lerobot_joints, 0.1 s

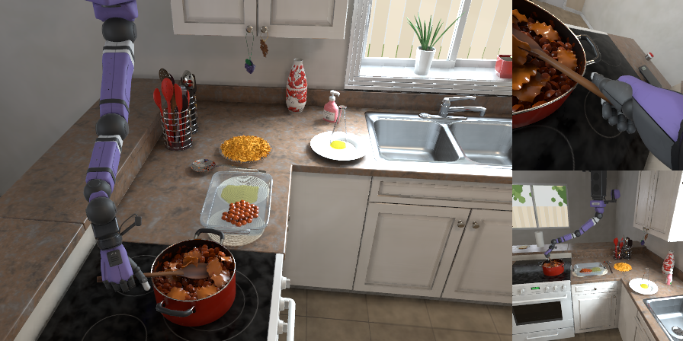R joints 137 47 35 -20 -49 0, -454 -536 91, 8 3 -100, -46 -89 -7, 0, tips 61 93 85, 18 31 73, 5 29 74, -8 26 69, -21 28 64. Torso joints 566. Base. Camera -849 -1340 1032, 63 54 -55, 64 -76 0
{"j1.pos": 137.2, "j2.pos": 47.0, "j3.pos": 34.7, "j4.pos": -20.0, "j5.pos": -49.0, "j6.pos": 0.2, "grip.pos": 0, "thumb_x.pos": 60.6, "thumb_y.pos": 93.1, "thumb_z.pos": 85.2, "index_x.pos": 18.4, "index_y.pos": 31.0, "index_z.pos": 73.4, "middle_x.pos": 5.2, "middle_y.pos": 29.0, "middle_z.pos": 73.9, "ring_x.pos": -8.4, "ring_y.pos": 25.6, "ring_z.pos": 68.6, "little_x.pos": -21.4, "little_y.pos": 27.8, "little_z.pos": 64.2, "t1.pos": 566.2, "forward.pos": 0.0, "left.pos": 0.0, "turn_left.pos": 0.0}

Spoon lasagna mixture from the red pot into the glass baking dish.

{"j1.pos": 137.1, "j2.pos": 47.0, "j3.pos": 34.8, "j4.pos": -19.9, "j5.pos": -49.0, "j6.pos": 0.0, "grip.pos": 0, "thumb_x.pos": 60.9, "thumb_y.pos": 92.8, "thumb_z.pos": 85.8, "index_x.pos": 18.9, "index_y.pos": 31.4, "index_z.pos": 71.4, "middle_x.pos": 5.2, "middle_y.pos": 29.0, "middle_z.pos": 74.0, "ring_x.pos": -8.4, "ring_y.pos": 25.6, "ring_z.pos": 68.6, "little_x.pos": -21.5, "little_y.pos": 28.0, "little_z.pos": 64.8, "t1.pos": 566.2, "forward.pos": 0.0, "left.pos": 0.0, "turn_left.pos": 0.0}
